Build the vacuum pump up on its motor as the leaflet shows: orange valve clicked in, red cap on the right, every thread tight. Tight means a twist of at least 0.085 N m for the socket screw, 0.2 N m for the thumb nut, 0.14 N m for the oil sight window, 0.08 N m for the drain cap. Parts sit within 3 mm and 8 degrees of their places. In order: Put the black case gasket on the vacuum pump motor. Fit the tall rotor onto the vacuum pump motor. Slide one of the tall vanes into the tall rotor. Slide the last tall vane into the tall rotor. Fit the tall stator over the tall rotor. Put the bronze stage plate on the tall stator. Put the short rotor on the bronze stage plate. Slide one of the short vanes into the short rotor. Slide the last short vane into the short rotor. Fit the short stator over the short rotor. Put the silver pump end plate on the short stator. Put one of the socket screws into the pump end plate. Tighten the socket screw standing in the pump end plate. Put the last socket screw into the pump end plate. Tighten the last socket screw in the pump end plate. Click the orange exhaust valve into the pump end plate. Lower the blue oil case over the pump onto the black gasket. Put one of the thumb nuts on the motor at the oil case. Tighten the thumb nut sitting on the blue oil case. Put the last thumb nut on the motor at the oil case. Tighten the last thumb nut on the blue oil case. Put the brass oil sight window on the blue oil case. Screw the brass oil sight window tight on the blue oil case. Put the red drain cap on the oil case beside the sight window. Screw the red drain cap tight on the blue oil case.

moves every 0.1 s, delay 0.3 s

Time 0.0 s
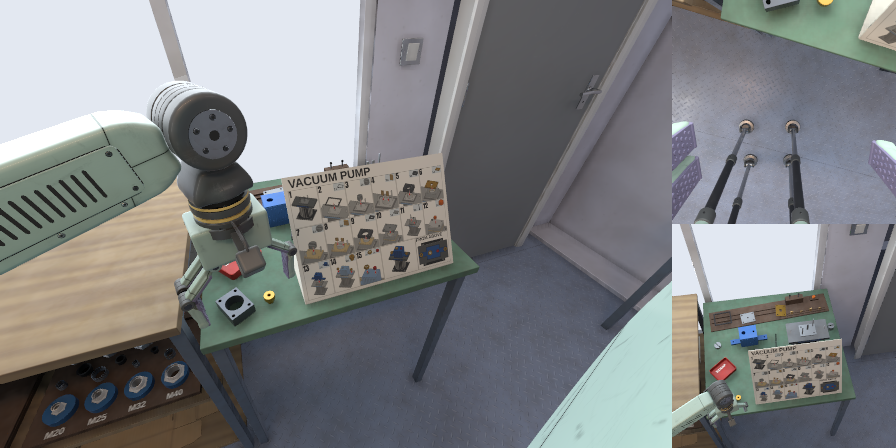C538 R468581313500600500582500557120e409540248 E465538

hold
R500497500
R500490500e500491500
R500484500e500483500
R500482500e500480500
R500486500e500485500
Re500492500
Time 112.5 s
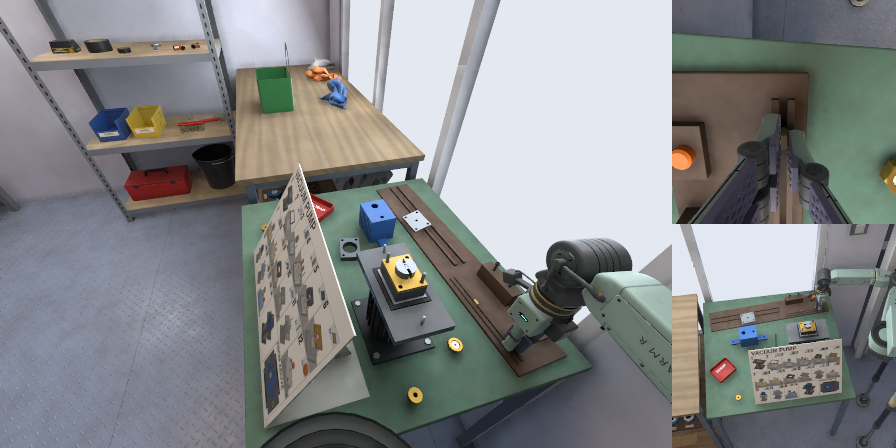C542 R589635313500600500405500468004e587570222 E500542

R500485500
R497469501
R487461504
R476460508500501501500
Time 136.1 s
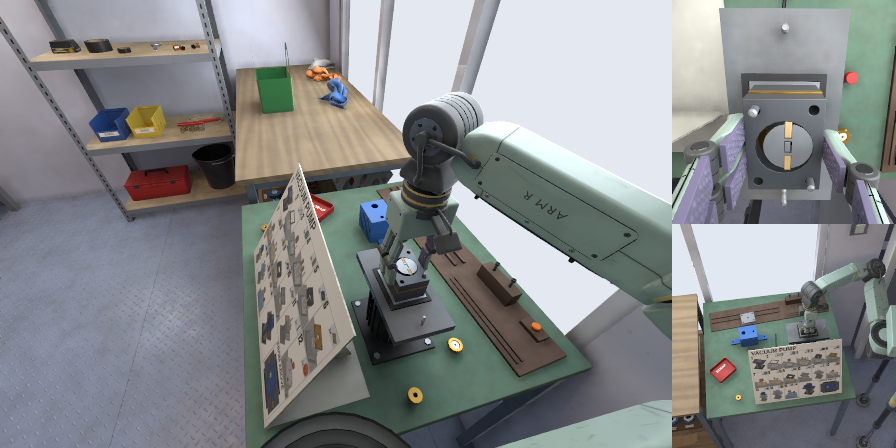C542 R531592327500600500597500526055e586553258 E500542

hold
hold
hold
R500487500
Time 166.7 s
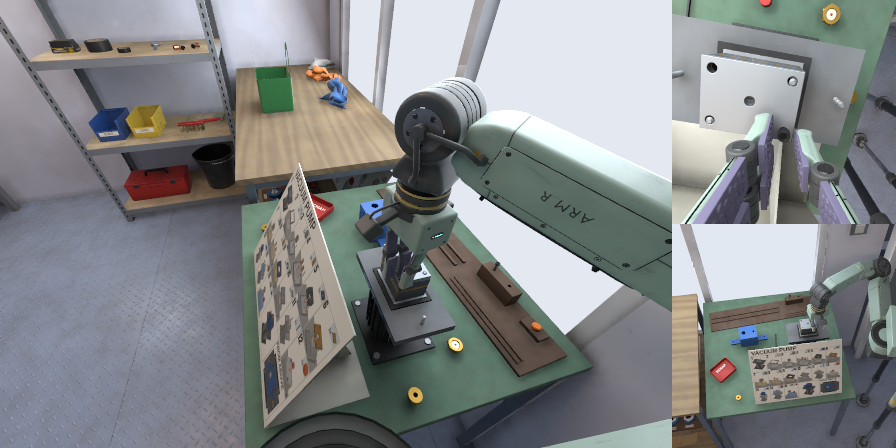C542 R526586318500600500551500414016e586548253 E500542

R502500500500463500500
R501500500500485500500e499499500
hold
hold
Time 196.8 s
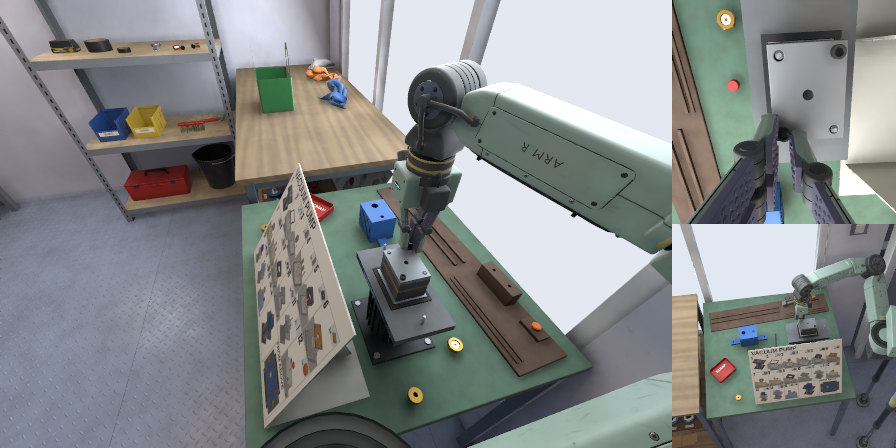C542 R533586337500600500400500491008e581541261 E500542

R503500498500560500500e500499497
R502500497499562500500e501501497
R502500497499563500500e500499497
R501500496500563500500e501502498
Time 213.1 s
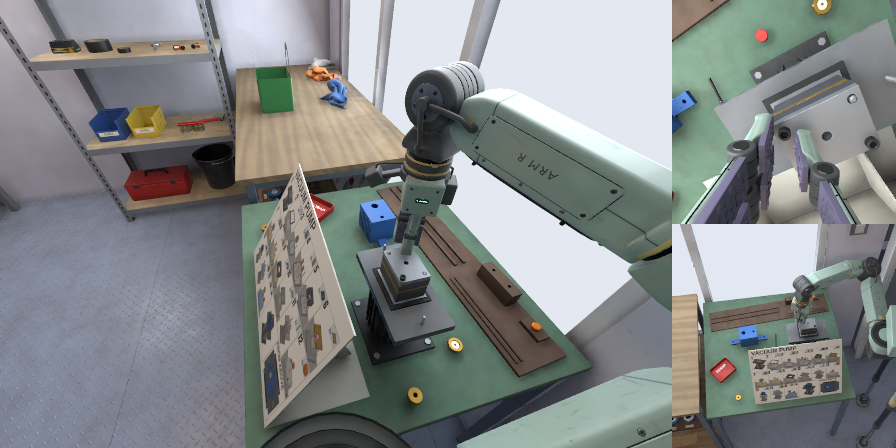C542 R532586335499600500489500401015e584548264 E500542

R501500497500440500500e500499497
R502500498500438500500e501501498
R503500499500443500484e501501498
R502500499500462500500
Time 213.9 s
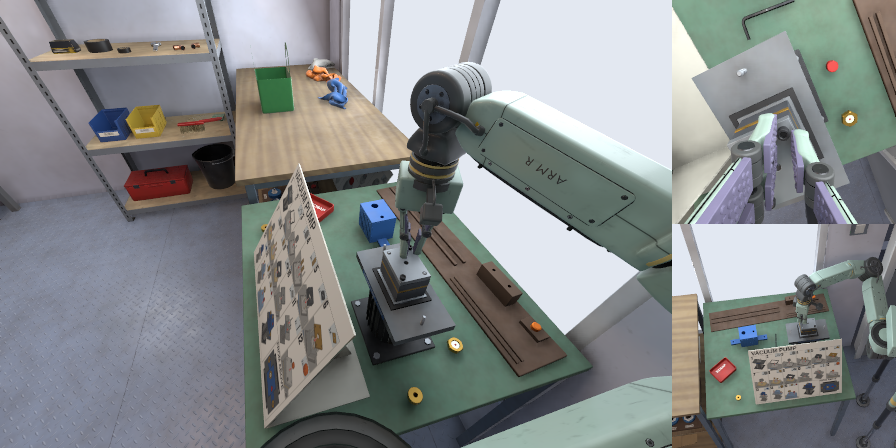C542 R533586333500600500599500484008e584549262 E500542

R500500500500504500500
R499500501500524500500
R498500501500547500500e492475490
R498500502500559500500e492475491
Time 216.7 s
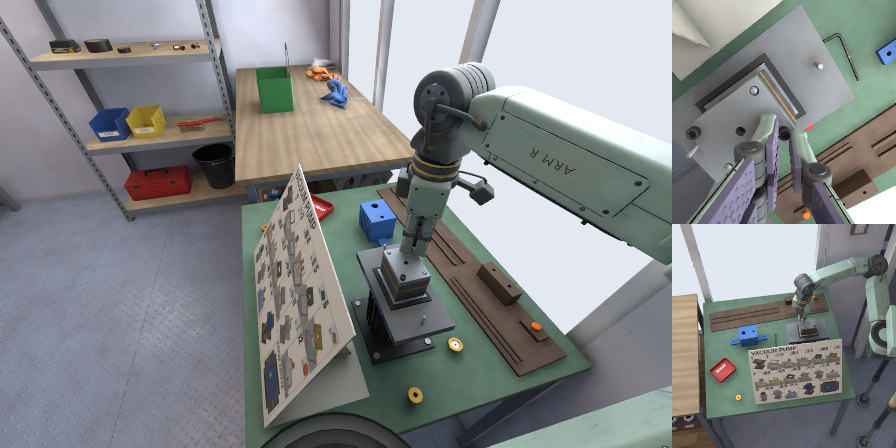C542 R535586334500600500544500590007e582541259 E500542

hold
hold
hold
hold
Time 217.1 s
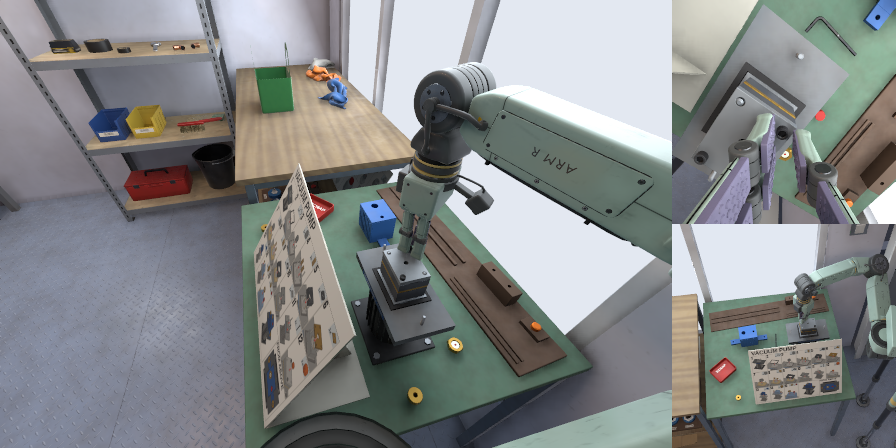C542 R535586334500600500563500578015e581540258 E500542

R500500501500475500500e505515508
R500500503500451500500
R500501504499441500500e506521513
R500501504500439500500e502511509
R500500503500439500500e500501503
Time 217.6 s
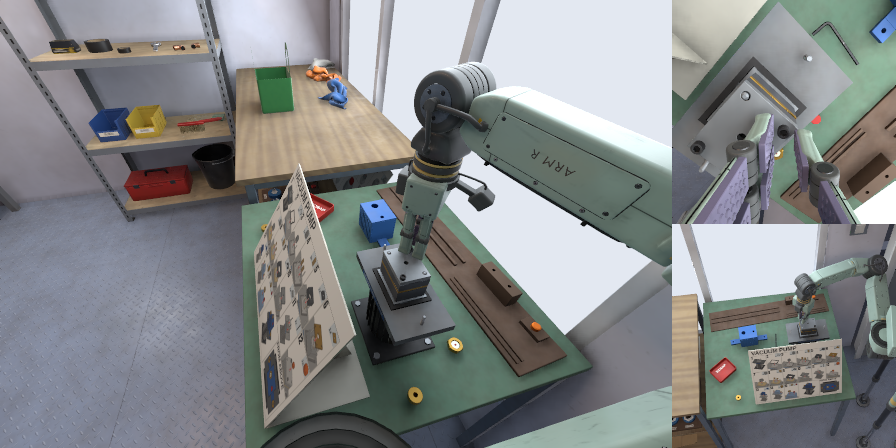C542 R535586334500600500544500590015e582542259 E500542

R499500503500440500500e500502504
R498500502500440500500e499499503
R497500502500438500500e500502503
R497500501500439500500e500500501
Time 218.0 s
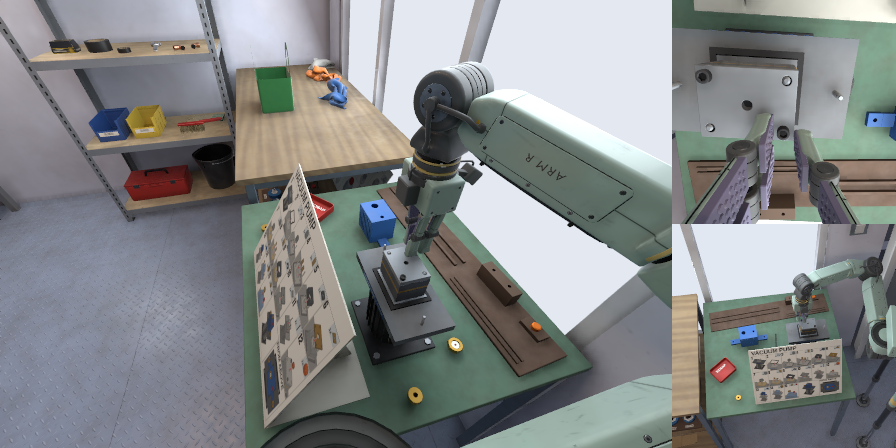C542 R535586336500600500460500592015e584548263 E500542

R497500501500439500500e499499502
R497500501500440500500e500502503
R497500500500440500500e500500501
R497500499500440500500e501503501
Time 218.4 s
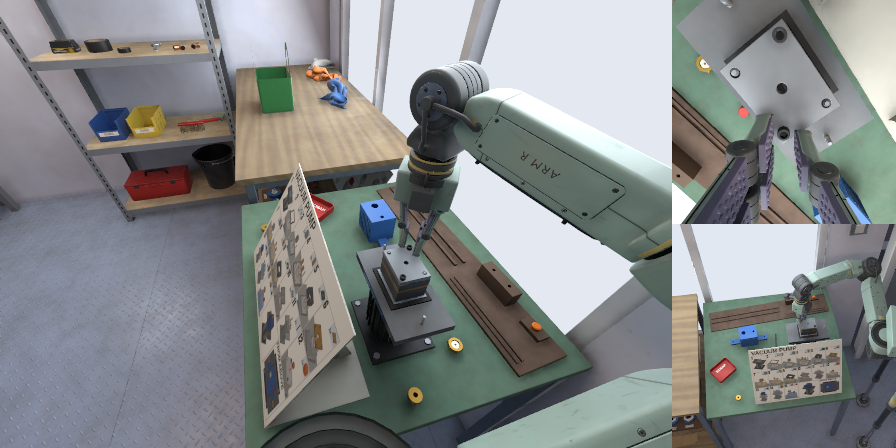C542 R534586337500600500404500527015e584548264 E500542

R497500498500439500500e500500500
R497500498500439500500e500500499
R498500497500439500500e500500499
R499500497500439500500e500497496
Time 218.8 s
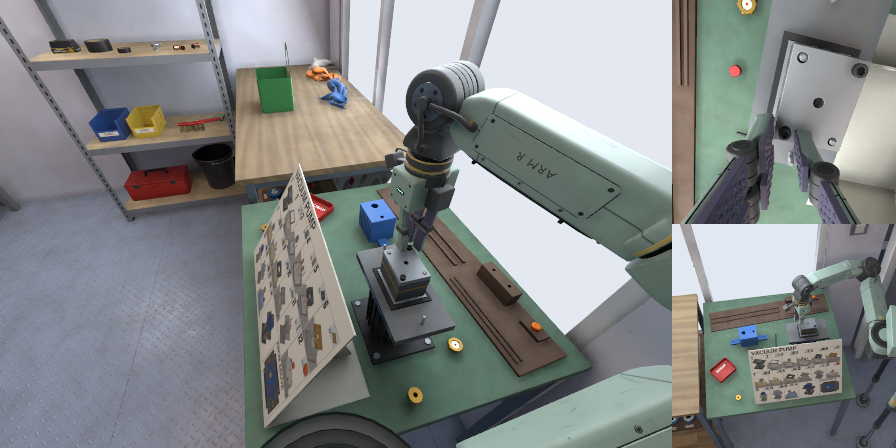C542 R533586336500600500417500444015e584548265 E500542

R500500497500440500500e501500497
R501500497500439500500e501502498
R501500497500438500500e500498496
R501500497499439500500e501501498
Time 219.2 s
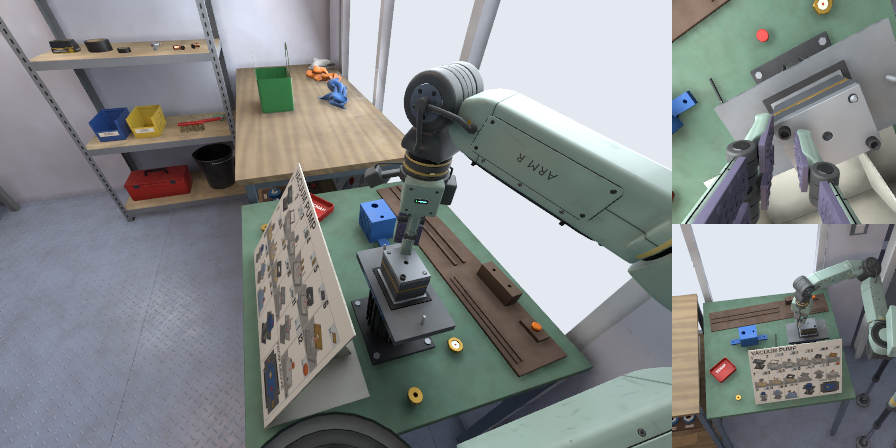C542 R532586335500600500489500401015e584548264 E500542

R502500497499439500500e501501498
R503500498500439500500e500498496
R503500499500443500484e501501498
R501500499500463500500
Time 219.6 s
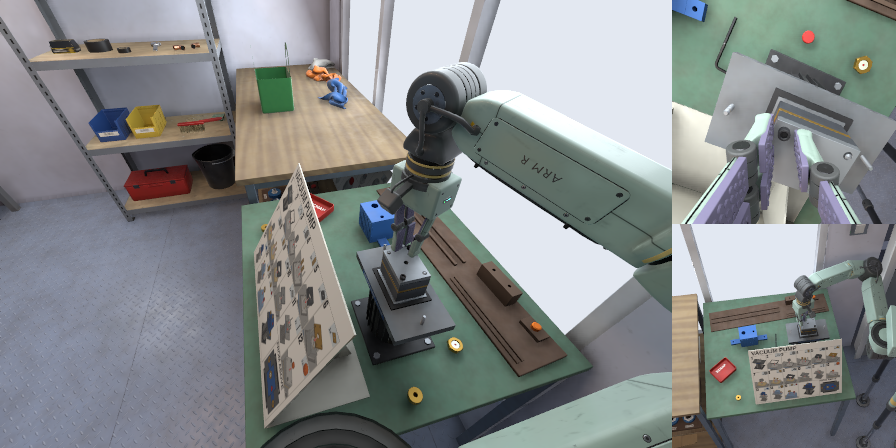C542 R532586334500600500570500428015e584548263 E500542

hold
R500500500500498500500
hold
hold
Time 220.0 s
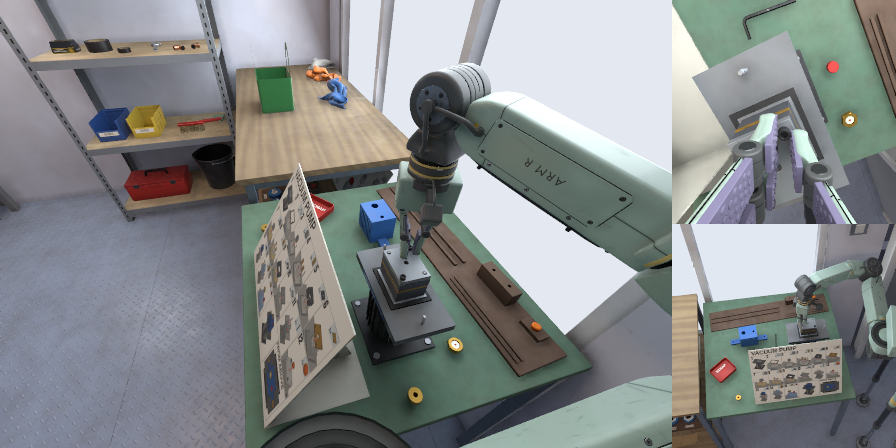C542 R533586333500600500599500485008e584549263 E500542

hold
hold
R499500501500525500500
R497500501500549500500e493475490
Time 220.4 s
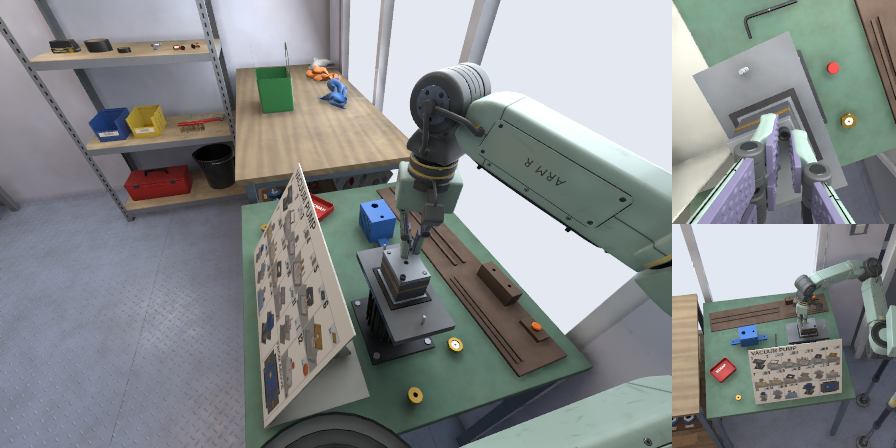C542 R533586333500600500599500485007e584550263 E500542

R497500502500560500500
R498500503500562500500e494483495
R498500503500561500500e499498502
R499500504500561500500e500501503
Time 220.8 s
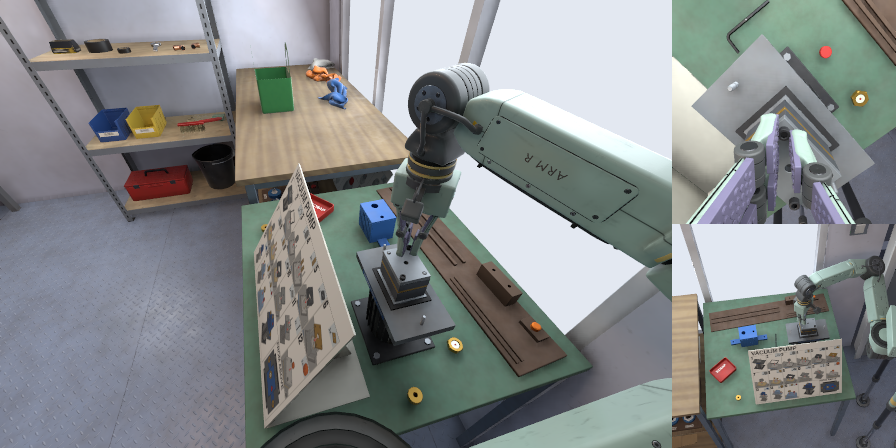C542 R533586334500600500583500444007e583545261 E500542

R499500504500561500500e499499502
R500500504500561500500e500502503
R501500504500562500500e499498501
R502500503500560499500e499498501
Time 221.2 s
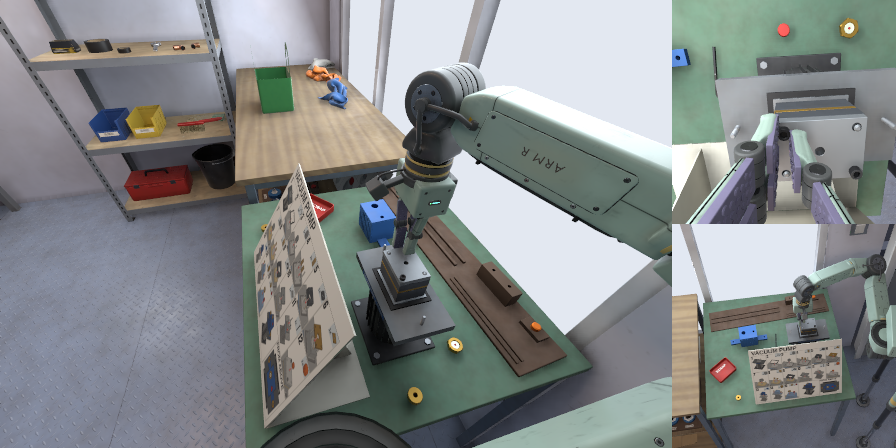C542 R532586335499600500510500400007e582541260 E500542

R502501503500562499500e501502502
R503501503500561499500e501502501
R503501502501562500500e500500499
R503501501501563500500e500500498
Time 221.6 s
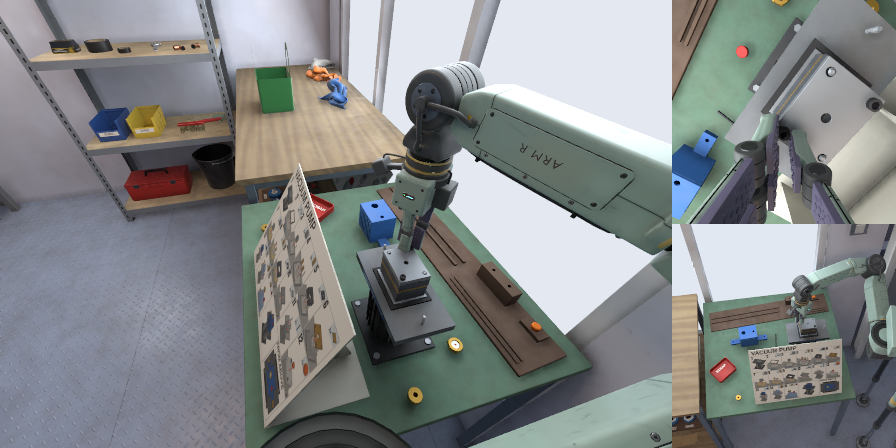C542 R533586336500600500429500429007e581540261 E500542

R503501500500563499500e500499498
R503501500500562499500e501501499
R503501499500561500500e500499497
R503501498500561500500e500498496
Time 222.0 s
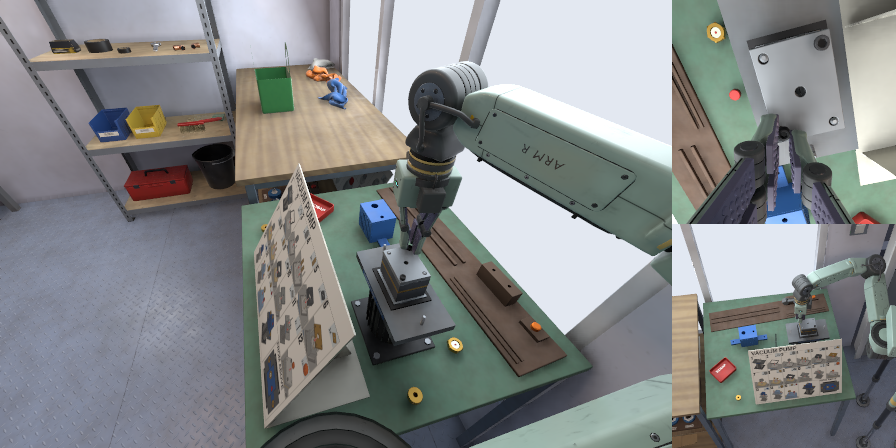C542 R534587337500600500401500510007e581541261 E500542

R502501498500562500500e501502498
R502501497500563499500e502504499
R501501497500563499500e501501498
R500501497500559500500e501503499
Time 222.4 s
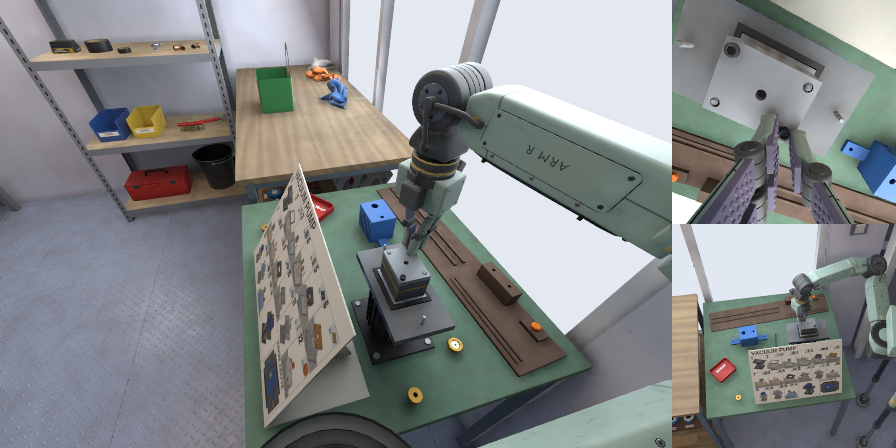C542 R535587336500600500444500583007e581540260 E500542

R500501498500538500500
R500501500500515500500
hold
hold
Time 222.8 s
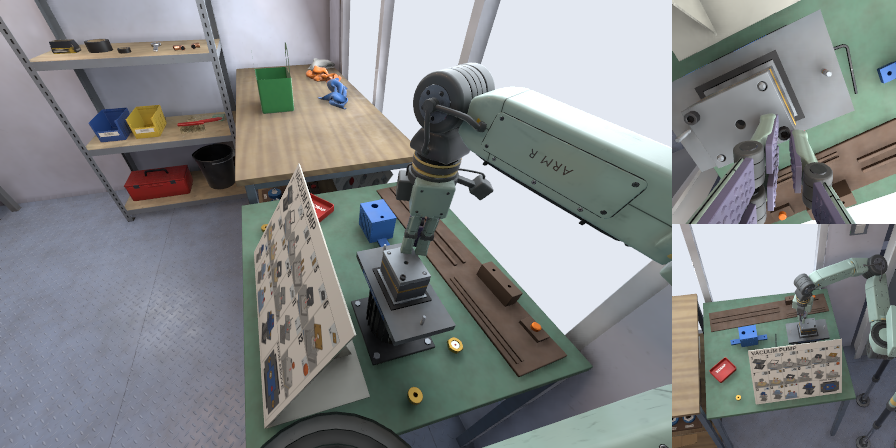C542 R535586335500600500523500597008e582541259 E500542

R500501500500500500510
R500501500500500500507
hold
R500500500
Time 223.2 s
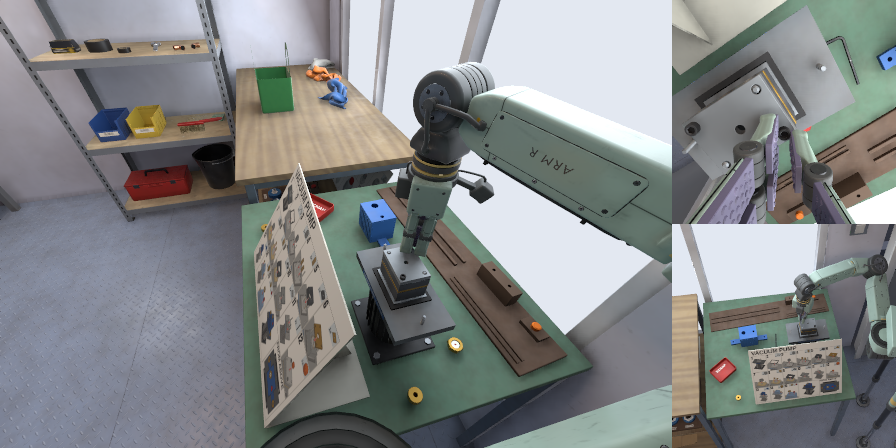C542 R535586335501600500529500596008e582541259 E500542

hold
hold
R501489500e500499501
R504480499500501500500
R514483497500504500500
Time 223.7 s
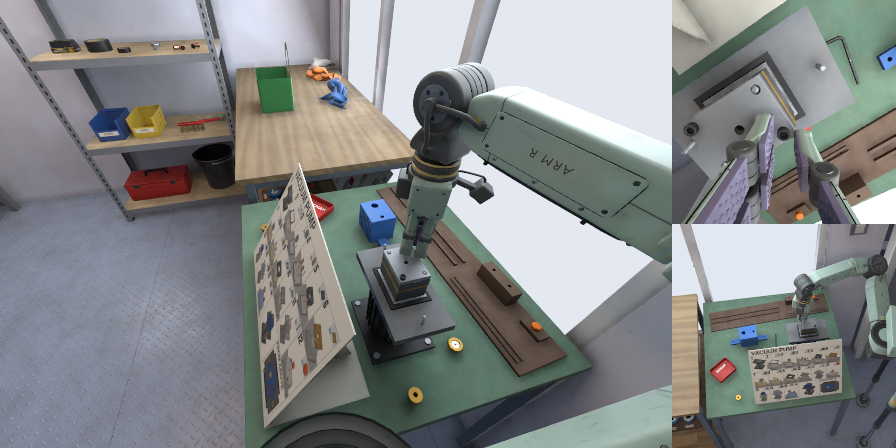C542 R535586335501600500529500596015e582541259 E500542

R525492495500507500518
R538500494500510500500
R548506492500513500500
R551515491499515500500
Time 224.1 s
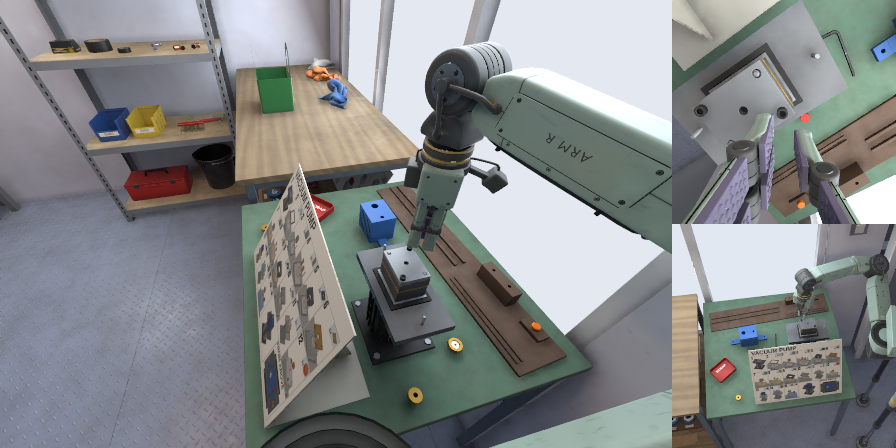C542 R539581334500600500532500595015e582540258 E500542

R550523491500517500500e507516476
R546529492500518500500
R545532492500519499500
R544533493500519499500
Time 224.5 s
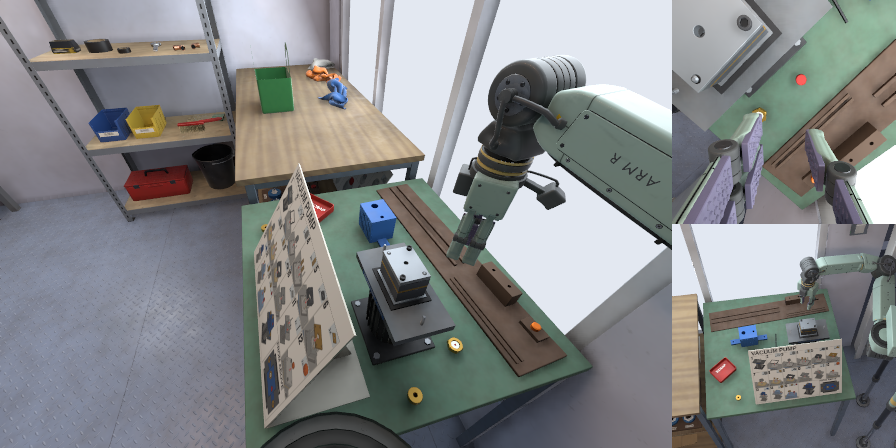C542 R558585331500600499550501587033e584543248 E500542

R545533493500519499500
R546533492500519499500
R545533492500519499500
R545534492500519500500
